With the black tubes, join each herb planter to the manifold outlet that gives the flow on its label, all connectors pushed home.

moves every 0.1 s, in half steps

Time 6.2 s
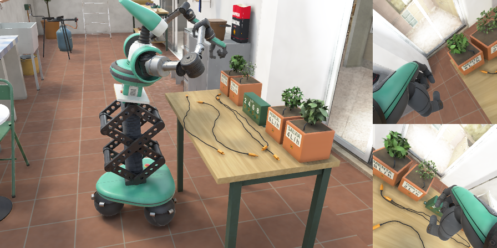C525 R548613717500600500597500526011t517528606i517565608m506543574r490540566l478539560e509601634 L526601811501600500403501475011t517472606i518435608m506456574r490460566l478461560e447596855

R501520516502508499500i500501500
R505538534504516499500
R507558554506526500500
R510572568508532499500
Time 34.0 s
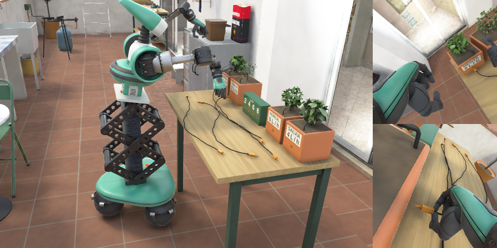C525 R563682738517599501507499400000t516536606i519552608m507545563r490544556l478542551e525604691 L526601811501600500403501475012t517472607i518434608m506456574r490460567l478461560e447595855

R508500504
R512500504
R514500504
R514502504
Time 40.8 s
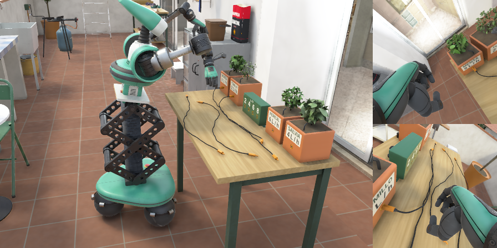C525 R549663735517598500507499400012t517528606i517566608m507544574r490540566l479539559e522587684 L526601810501600500403501475012t517472607i518434608m506456574r490460567l478461560e448595853

B499480500
B499474499
B499468499
B500463500
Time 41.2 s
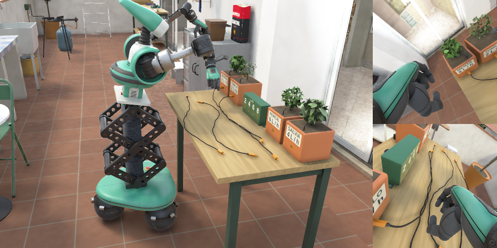C525 R551663724517598500507499400012t517528606i517566608m507544574r490540566l479539559e524587673 L529601800501600500403501475012t517472607i518434608m506456574r490460567l478461560e450595843

B499458500
B499453499
B499449499
B499445500
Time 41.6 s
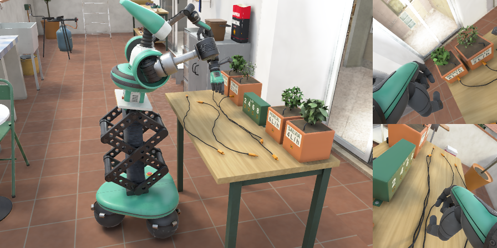C525 R556663705517598500507499400012t517528606i517566608m507544574r490540566l479539559e529587655 L534601781501600500403501475012t517472607i518434608m506456574r490460567l478461560e455595824

B499442499
B498438499
B498435499
B498433499
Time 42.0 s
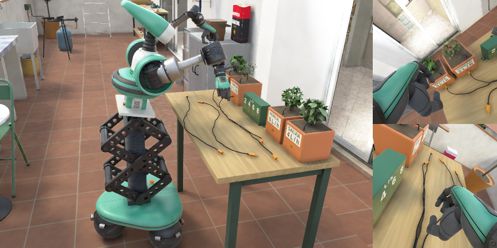C525 R562663680517599500507499400012t517528606i517566608m507544574r490540566l479539559e534587629 L540601755501600500403501475012t517472607i518434608m506456574r490460567l478461560e461595799

B499431499
B499430499
B499429499
B498428499
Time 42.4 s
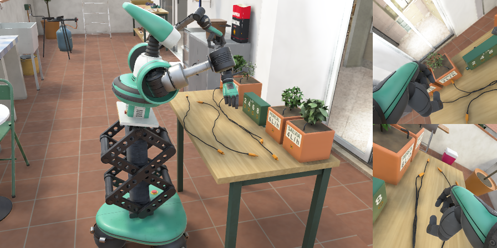C525 R569663651517599500506499400012t517528606i517566608m507544574r490540566l479539559e541587600 L547601726501600500403501476012t517472607i518434608m506456574r490460567l478461560e468595771

B498428499
B498429499
B499431499
B499433499
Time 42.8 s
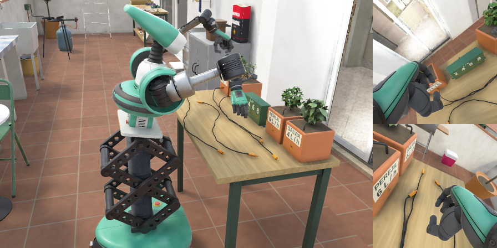C525 R575663621517598501506499400012t517528606i517566608m507544574r490540566l479539559e547587571 L553601696501600500403501476012t517472607i518434608m506456574r490460567l478461560e475595741

B499435499
B498437499
B498440500
B499444500
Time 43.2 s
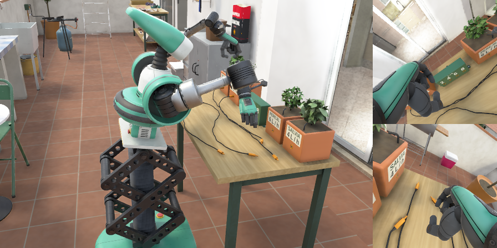C525 R581663595517599501506499400012t517528606i517566608m507544574r490540566l479539559e553587545 L559601670501600500403501476012t517472607i518434608m506456574r490460567l478461560e481595715

B499448499
B499452499
B499457499
B499462500
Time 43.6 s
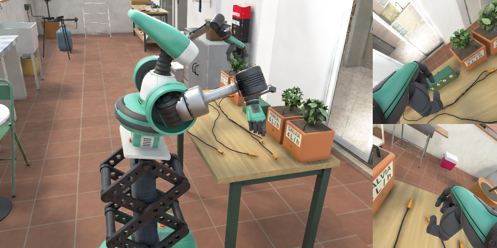C525 R586663574517599501506500400012t517528606i517566608m507544574r490540566l479539559e557587524 L564601650501600501403501476012t517472607i518434608m506456574r490460567l478461560e486595695

B499467500
B500472500
B500478499
B500484499
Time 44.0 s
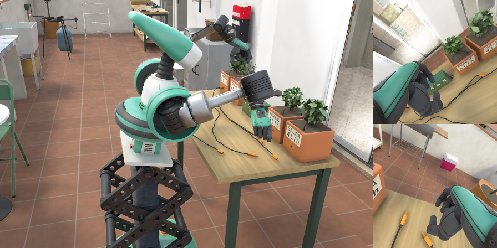C525 R588663562517598501506500400012t517528606i517566608m507544574r490540566l479539559e560587512 L567601638501600501403501476012t517472607i518434608m506456574r490460567l478461560e488595683

B500490500
hold
hold
hold
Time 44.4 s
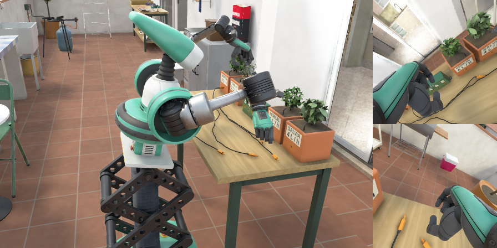C525 R589663560517598500506499400012t517528606i517566608m507544574r490540566l479539559e561587510 L567601636501600500403501476012t517472607i518434608m506456574r490460567l478461560e489595681

R502496487500492500500 L506518487
R505490469500484500500 L515536470497500499500
R509484451502474499500 L524556452496500499500
R510482442502466499500 L528568444494500500500
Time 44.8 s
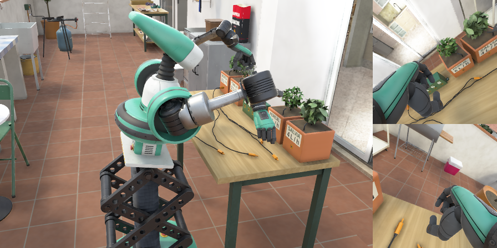C525 R590661555517598503516500401012t517528606i517566608m507544574r490540566l479539559e560585503 L570607631501600499403501476012t517472607i518434608m506456574r490460567l478461560e492597680

R510478436502462499500 L532578437493500498500
R512476433500462500500 L533582434493500498500
R512474433500462500500 L533582434493500498500e542516482
R512476433502462499500 L535582434493500498500e544516479
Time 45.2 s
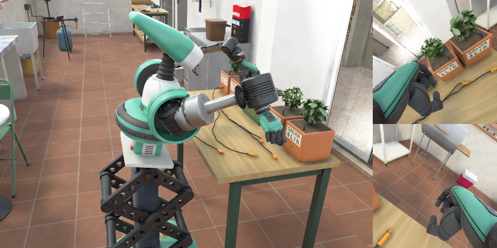C525 R592655541516598508543500410012t517528606i517566608m507544574r490540566l479539559e554581483 L578624617502600494403500476012t517472607i518434608m506456574r490460567l478461560e500601677

R512476433501462497500 L535582434493498498500e546522479
R512476433501460497500 L535582434493498498500e548524474
R512478433500460500500e442540395 L534582436493500498500e548528472
R512474435502460499500e437558399 L536580436492500496500e546530468
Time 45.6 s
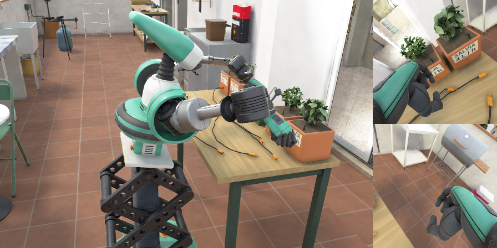C525 R595650527514598513567500426012t517528606i517566608m507544574r490540566l479539559e543585461 L585641603503599489403500476012t517472607i518434608m506456574r490460567l478461560e510605672

R512478433502462499500e433574406 L535584434493500498500e549534463
R513474432501462497500e429574418 L535580434493500498500e548534459
R512478435499462498500 L534582436493500498500e543538458
R512478439499464498500 L534582436492500496500e540538455
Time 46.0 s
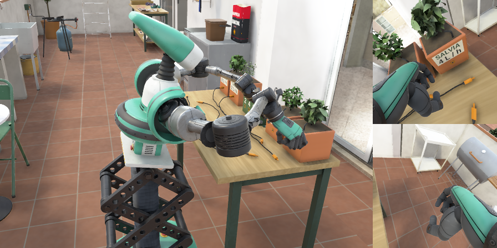C525 R597644513511598518585500447012t517528606i517566608m507544574r490540566l479539559e528600443 L593658589503599484403499476012t517472607i518434608m506456574r490460567l478461560e520613663

R510482446499468498500 L532584443492498496500
R508484455501474497500 L527582453
R506492475502486499500 L517578469497500499500
R501498491500494500500 L510570484497500499500
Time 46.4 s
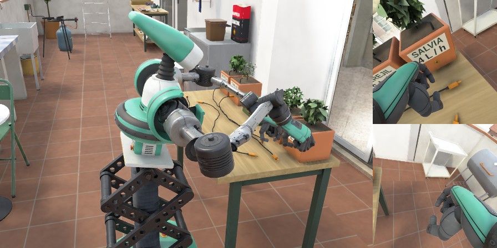C525 R599641504508598520593500463012t517528606i517566608m507544574r490540566l479539559e518610438 L598675578504598481403499476012t517472607i518434608m506456574r490460567l478461560e526621654

L505556496e502524493
L502542499e501514496
L500524500e499508498
hold
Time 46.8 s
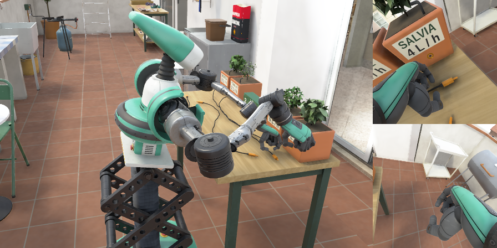C525 R599641504508598519593499464012t517528606i517566608m507544574r490540566l479539559e518610437 L599684577505598480403500476012t517472607i518434608m506456574r490460567l478461560e527625653

R500502500
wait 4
L500500500
hold
hold
L501502497
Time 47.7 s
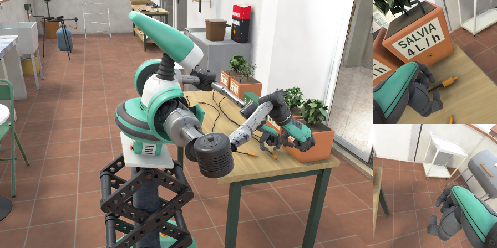C525 R599641504508598519593500464012t517528606i517566608m507544574r490540566l479539559e518610438 L599684578505598480403500475012t517472607i518434608m506456574r490460567l478461560e527625653

L504504494
L506506494
L506508494
L506508492499502498500
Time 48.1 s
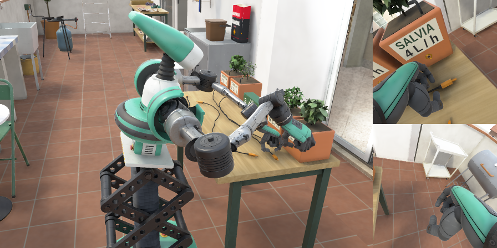C525 R599641504508598519593500464012t517528606i517566608m507544574r490540566l479539559e518610438 L600685576505598480403500475012t517472607i518434608m506456574r490460567l478461560e528626652

L508508491
L506506494
L505508496
L502512499
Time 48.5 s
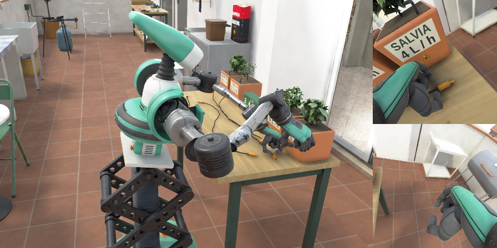C525 R599641504508598519593500464012t517528606i517566608m507544574r490540566l479539559e518610438 L602686575505598480403500476012t517472607i518434608m506456574r490460567l478461560e528627650

L500514500
L500512500
L500512500
L500512500
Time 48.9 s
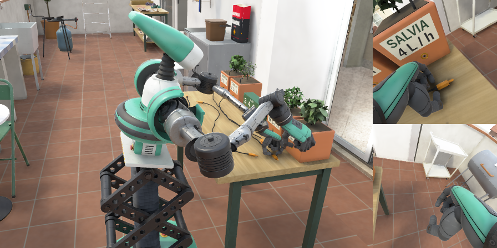C525 R599641504508598519593500464012t517528606i517566608m507544574r490540566l479539559e518610438 L602689575505598480403500476012t517472607i518434608m506456574r490460567l478461560e528628650

L498512501
L498512501
L500512500
L500500500
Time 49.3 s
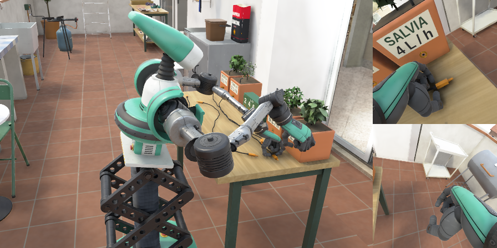C525 R599641504508598519593499464012t517528606i517566608m507544574r490540566l479539559e518610438 L602690575506598479403501476012t517472606i518434608m506456574r490460567l478461560e528629650

Li499500500
Lt500501500
hold
hold
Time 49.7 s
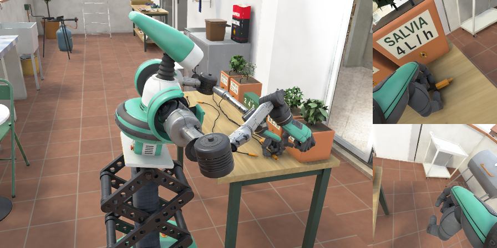C525 R599641504508598519593500464012t517528606i517566608m507544574r490540566l479539559e518610438 L602690575505598480403500476012t517472606i517434608m506456574r490460567l478461560e528629650

hold
L499504498t500495500i500505500
L499506498
Li500505500
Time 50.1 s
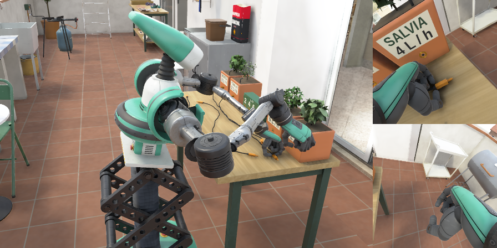C525 R599641504508598519593500464012t517528606i517566608m507544574r490540566l479539559e518610438 L602690575506598480403501476007t517469606i518438608m506456574r490460567l478461560e528629649

Li501505500
Lt500498500i501505500
Lt500498500i501505500
Lt500497500i500505500
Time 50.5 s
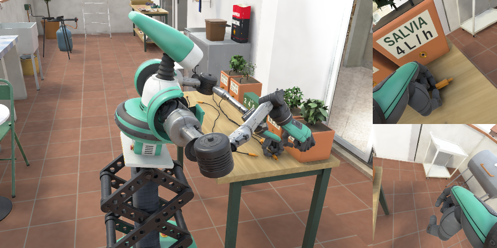C525 R599641504508598519593500464012t517528606i517566608m507544574r490540566l479539559e518610438 L602690575506598480403501476002t517467606i519443608m506456574r490460567l478461560e528629649

Lt500497500i500502500
Lt501493497i501507496m500500499r500500498l501500499
Lt502485491i503514490m500500497r500500497l501500497
Lt503480486i505519485
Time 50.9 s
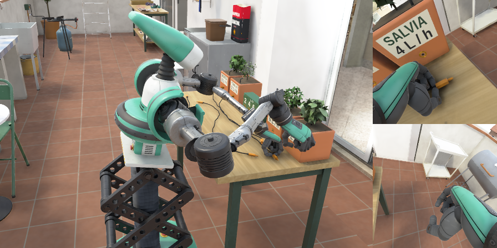C525 R599641504508598519593500464012t517528606i517566608m507544574r490540566l479539559e518610438 L602690575505598480403500476000t518463605i519447606m506456572r490460564l479461558e528629649

L500504500t502483490i503516490m500500497r500500497l501500497
Lt501488494i502512494m500500497r500500497l501500497
Lt501492497i502508497m500500497r500500497
Lt501489494i502511494m500500497r500500497l500500498
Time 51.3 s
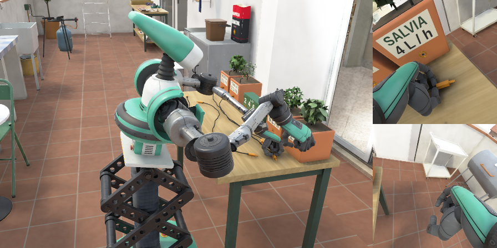C525 R599641504508598519593499464012t517528606i517566608m507544574r490540566l479539559e518610438 L602690575506598480403501476000t518463605i523447607m506456568r490460561l479461555e528629649

Lt502486492i501514491m500500497r500500497l500500498
Lt502484490i499515490m500500497l500500498
Lt503482489i503518488m500500497r500499497l500499498
L499500503t504479486i504520485m500500497
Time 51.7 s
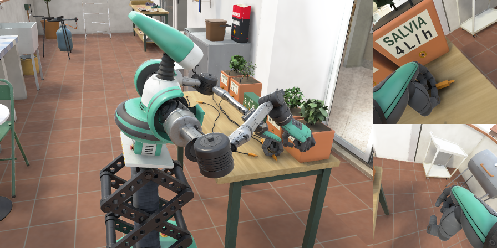C525 R599641504508598519593500464012t517528606i517566608m507544574r490540566l479539559e518610438 L602690575506598480403501476000t517462605i519447607m507456565r490460558l479460552e528629649

L499482503501494502500m500499498l500499499
L498458507500488500500t504480488i504519487r500499499l500499499
L490442522500478500500t503484491i503515490m500499498l500499499
L482440546500470500500t502488494i502512493r500499498l500499499e491470524
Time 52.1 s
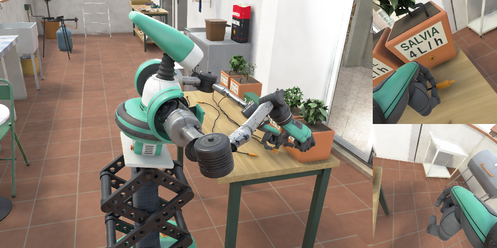C525 R599641504508598519593500464012t517528606i517566608m507544574r490540566l479539559e518610438 L600681578508598480406500465000t516463605i519447607m506455562r490459556l478459551e528627651

L471458571501464502500r499499499l500499499e479476539
L461480587501462502500t503486492i503514491r499498499e468488549
L458496596501460502500t503483490i503516489m500500501e460496551
L457498599503460501500t504481488i504517487e457496550
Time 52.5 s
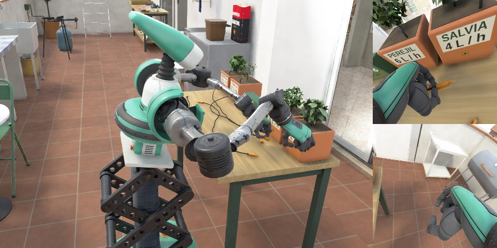C525 R599641504508598519593500464012t517528606i517566608m507544574r490540566l479539559e518610438 L593677596512598483420500441000t516463606i519448608m507455562r490457555l478458550e522623660

L457500599503460501500t504479487i504519486e455496549
L456500597501460502500t505477485i505521484e452498547
L457500599501460502500e449498544
L457500599501460502500e447496543
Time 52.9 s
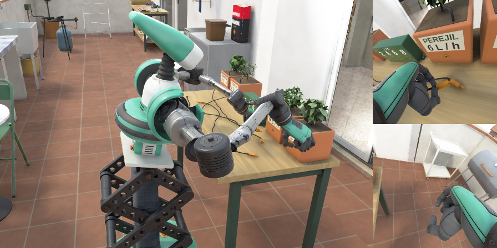C525 R599641504508598520593500464012t517528606i517566608m507544574r490540566l479539559e518610438 L584676617516598487440500420000t516462606i519448608m507455562r490457555l478458550e512623670

L457500599501460502500e447494538
L458498596501460502500e448496534
L458498596501462502500e444492533
L458498596503462501500t504479486i505520485
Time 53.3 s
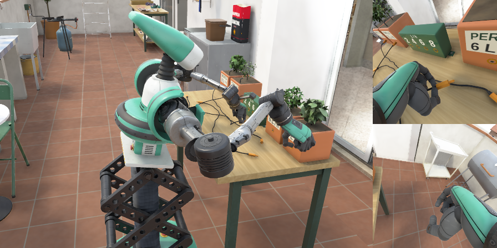C525 R599641504508598520593500464012t517528606i517566608m507544574r490540566l479539559e518610438 L575675637519598492464499407000t516462606i519448608m507455562r490457555l478458550e500622678

L458498596503460501500t504481488i504518487
L457498594501460502500t503485491i503514490m500499499r500499499
L458500596501460502500t502489494i502511493
L458498596501460502500
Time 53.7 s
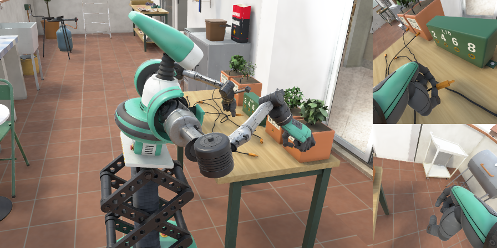C525 R599641504508598519593500464012t517528606i517566608m507544574r490540566l479539559e518610438 L566675658520598498493500400000t516463606i520447608m506454562r490456555l478458550e488621683

L458498596500462500500m500501500r500500501
L458498596502462499500e451486512
L459500598503460501500e455484511
L462500595501460502500
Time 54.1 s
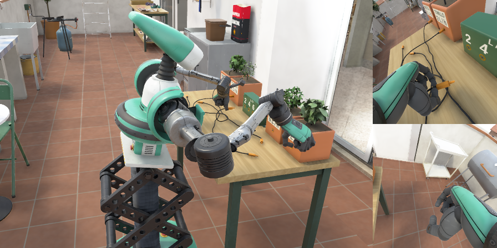C525 R599641504508598519593500464012t517528606i517566608m507544574r490540566l479539559e518610438 L557674679519598504521500402000t516463606i520447608m507455562r490457556l478458550e477618686

L471508590501464502500
L483520582501468502500
L512532557502480499500
L539540529
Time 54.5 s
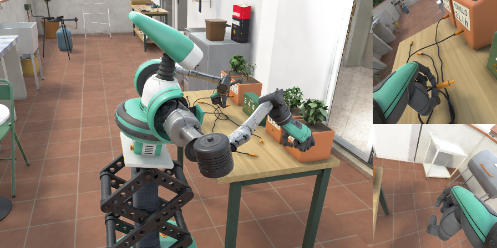C525 R599641504508598519593499464012t517528606i517566608m507544574r490540566l479539559e518610438 L556679693518598507539500408000t516463606i520447608m507455562r490457556l478458550e475619686

L549528513t503487493i502512492m500500501l500500501
L543512509t503485491i502514490
L527500504t503485492i502514491
L509500501500500500500t503488494i503511493l501500500
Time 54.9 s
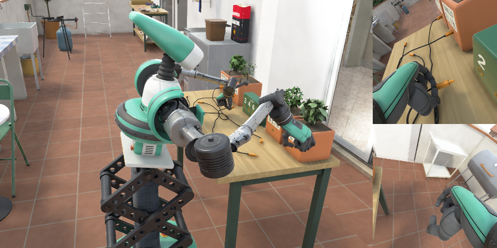C525 R599641504508598519593500464012t517528606i517566608m507544574r490540566l479539559e518610438 L564681695518598508539500408000t516463606i519447608m507455563r490456556l478458551e483621685

Li502511493
hold
L503502501
L519500506499502504500
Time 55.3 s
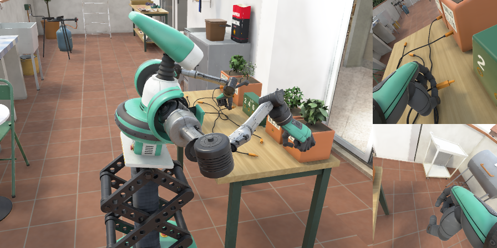C525 R599641504508598519593500464012t517528606i517566608m507544574r490540566l479539559e518610438 L564681695517598507539500408000t516463606i519447608m507455563r490456556l478458551e483621685

L537498511498504507500
L544498513497504505500
L539500510499502503500
L523500505
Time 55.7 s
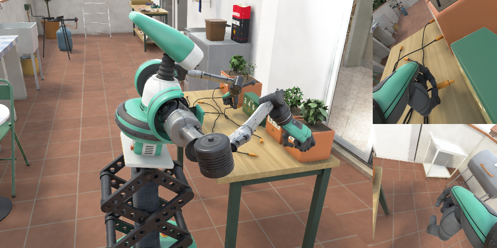C525 R599641504508598519593500464012t517528606i517566608m507544574r490540566l479539559e518610438 L572681697513599505537500407000t516463606i519447608m507455563r490456556l478458551e491622682

L509500501
hold
hold
hold
L503502501e504492499
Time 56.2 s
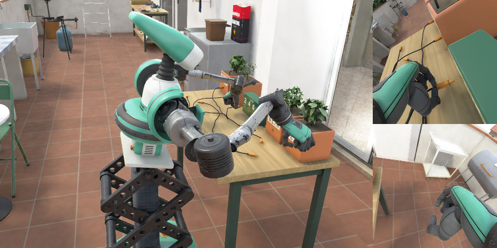C525 R599641504508598519593500464012t517528606i517566608m507544574r490540566l479539559e518610438 L573681698514599506537500407000t516463606i519447608m507455563r490456556l478458551e492622682

L508502504
L514500504
L515502506
L516500505
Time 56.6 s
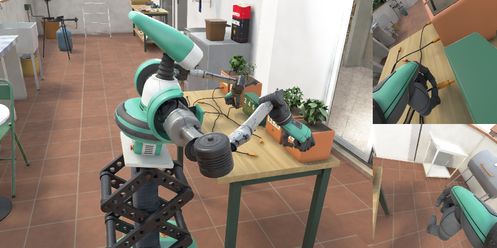C525 R599641504508598519593500464012t517528606i517566608m507544574r490540566l479539559e518609438 L575681698514599506537500407000t516463606i519447608m507455563r490456556l478458551e494621681

L514500504
L511500503
L509502503
hold
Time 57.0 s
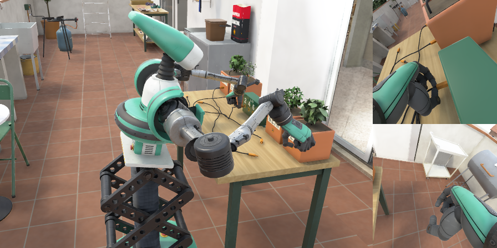C525 R599641504508598519593500464012t517528606i517566608m507544574r490540566l479539559e518610438 L577681699513599506537500407000t516463606i519447608m507455563r490456556l478458551e496621680

hold
Lt503486492i502513491
Lt504484490i503515489
L502500499t504480487i504518486
L506500500t504478486i504520485
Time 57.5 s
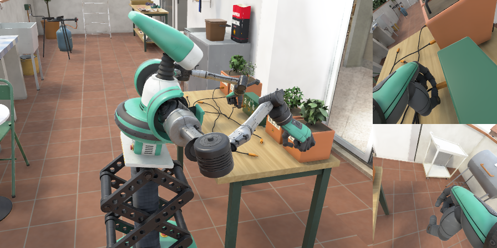C525 R599641504508598519593500464012t517528606i517566608m507544574r490540566l479539559e518610438 L578681699514599506537500407000t516463606i519448608m507455563r490456556l478458551e497621680

L510500499t505477484i505521483
L513500500t505477484
L513500500
L515500499
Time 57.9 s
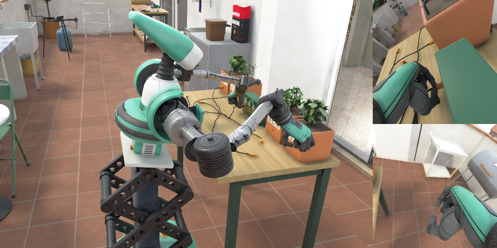C525 R599641504508598519593499464012t517528606i517566608m507544574r490540566l479539559e518610438 L579681699513599506538500407000t515462606i519448608m507455563r490456556l478458551e498622679

L516500499
L516500499
L516502499
hold
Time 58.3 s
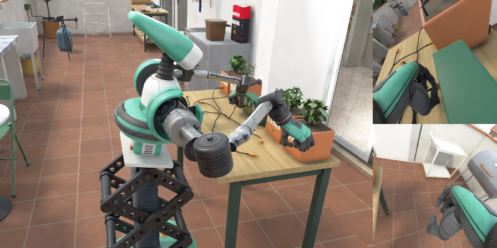C525 R599641504508598519593499464012t517528606i517566608m507544574r490540566l479539559e518610438 L580680699513599506538500407000t515462606i519447608m507455563r490456556l478458551e500622678

hold
L515500499
L518500498
hold
